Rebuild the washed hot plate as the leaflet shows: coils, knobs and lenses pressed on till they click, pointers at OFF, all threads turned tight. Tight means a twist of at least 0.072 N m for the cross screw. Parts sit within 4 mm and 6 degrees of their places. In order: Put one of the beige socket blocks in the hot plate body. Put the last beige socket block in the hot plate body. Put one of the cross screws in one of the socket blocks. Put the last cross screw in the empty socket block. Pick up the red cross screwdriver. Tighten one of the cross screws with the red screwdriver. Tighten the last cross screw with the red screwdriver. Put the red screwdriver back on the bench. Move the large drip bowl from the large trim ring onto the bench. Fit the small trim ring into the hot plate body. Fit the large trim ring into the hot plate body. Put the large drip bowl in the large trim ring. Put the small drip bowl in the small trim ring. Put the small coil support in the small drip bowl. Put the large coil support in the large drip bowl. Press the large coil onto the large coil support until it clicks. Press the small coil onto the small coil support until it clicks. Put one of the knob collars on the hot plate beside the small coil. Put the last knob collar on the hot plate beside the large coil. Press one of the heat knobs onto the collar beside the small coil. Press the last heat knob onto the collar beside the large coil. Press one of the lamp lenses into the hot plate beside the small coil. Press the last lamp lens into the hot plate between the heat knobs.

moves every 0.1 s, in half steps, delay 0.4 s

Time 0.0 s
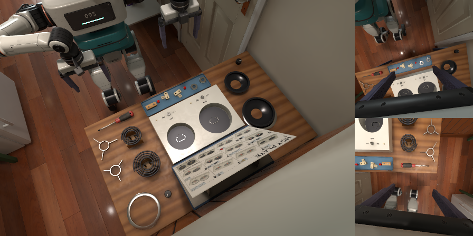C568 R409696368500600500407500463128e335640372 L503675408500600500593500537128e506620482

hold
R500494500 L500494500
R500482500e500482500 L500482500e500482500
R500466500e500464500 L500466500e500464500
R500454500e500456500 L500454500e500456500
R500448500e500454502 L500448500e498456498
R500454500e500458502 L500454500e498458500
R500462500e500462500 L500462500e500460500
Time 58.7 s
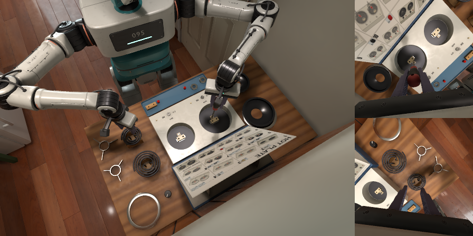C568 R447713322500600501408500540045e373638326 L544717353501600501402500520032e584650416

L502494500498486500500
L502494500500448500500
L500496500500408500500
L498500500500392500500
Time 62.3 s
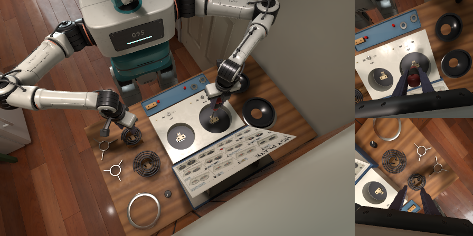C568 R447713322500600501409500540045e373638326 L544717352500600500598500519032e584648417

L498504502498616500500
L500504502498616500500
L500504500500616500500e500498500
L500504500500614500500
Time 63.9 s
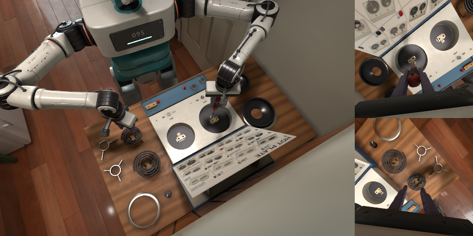C568 R447713322500600501409500540045e373638326 L544717353500600501400500510032e584650416

L500494502498486500500
L500494500500448500500
L500496498500410500500e497494495
L500500500500392500500
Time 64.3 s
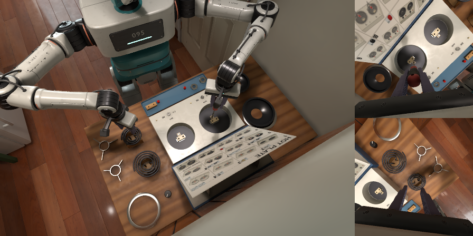C568 R447713322500600501409500540045e373638326 L544717353500600501402500520032e584650416

L500500500500388500500
L500500500500388500500e500496500
L500498500500388500500
L498498500500388500500e500492502
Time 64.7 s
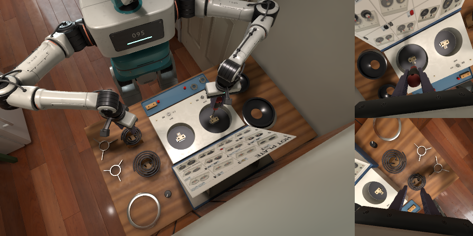C568 R447713322500600501409500540045e373638326 L544717353500600500404500472032e584650416

L498500500500388500500
L500500500500388500500
L500500500500388500500e500496502
L500500500500388500500
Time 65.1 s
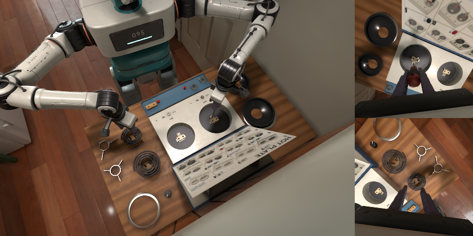C568 R447713322500600501409500540045e373638326 L544717353500600500458500409032e584649416

L500498500500388500500
L500500500500386500500e500494502
L500500500498386500500
L500498500498388500500
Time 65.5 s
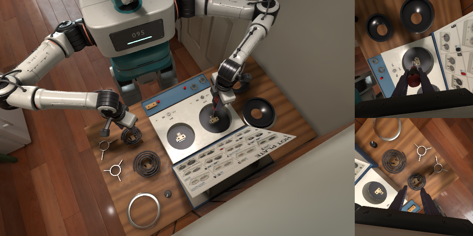C568 R447713322500600501408500540045e373638326 L544717353500600500541500409032e584648417

L500500500500388502500e500494502
L500500500500388502500
L500500498500388500500
L500500500500388500500e497492497
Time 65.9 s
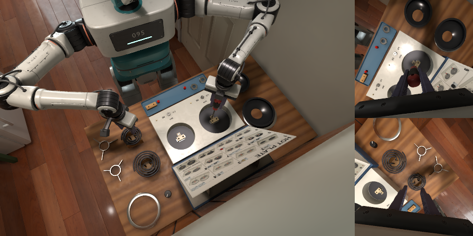C568 R447713322500600501408500540045e373638326 L544717353500600499596499472032e584647417

L500500500500388500500
L500498500498388500500
L500500500498396500500
L502504500500434502500
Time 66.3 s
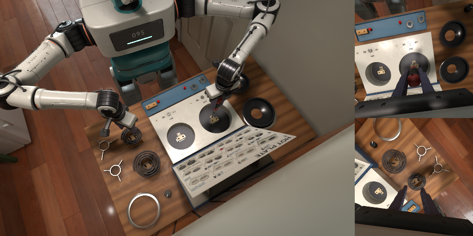C568 R447713322500600501409500540045e373638326 L544717352501600499584500554032e584647417

L500508500500484502500
L500506500500544500500e500496502
L500504500500592500500
L500504500500610500500
